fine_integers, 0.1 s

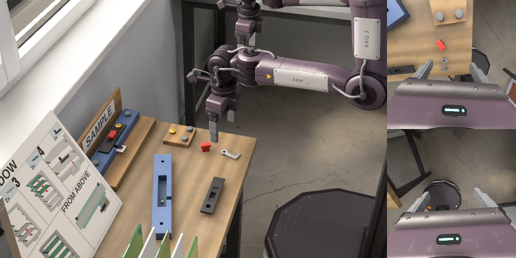R 412 -164 111, 0 0 -100, 0 -100 0, 110. L 372 180 71, 0 0 -100, -14 -99 0, 92. Base. Camera -10 1339 1027, 29 -73 -62, -93 -36 -2
41194,-16404,11111,-31412,-2,30,11000,37222,17977,7102,31339,-2165,-40,9162,0,0,0

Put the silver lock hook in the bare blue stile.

41172,-16392,11102,-31409,-1,41,11000,33849,19728,6118,31168,-3896,-46,5882,3,-4,-2
